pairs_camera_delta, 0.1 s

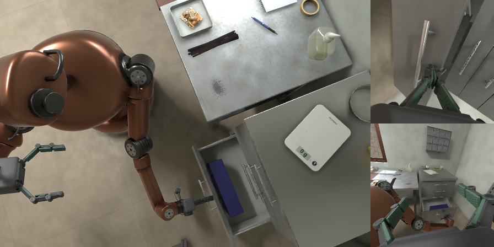R -371 142 851, 97 -7 22, 17 86 -48, 138. L 131 400 1479, 85 -9 52, 47 -30 -83, 0. Camera 1901, 0 -14 -99

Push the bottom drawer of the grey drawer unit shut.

R: position x=+0 y=+0 z=+0 | L: position x=+60 y=-25 z=+3 rotation rx=+0.1 ry=+0.3 rz=-0.1
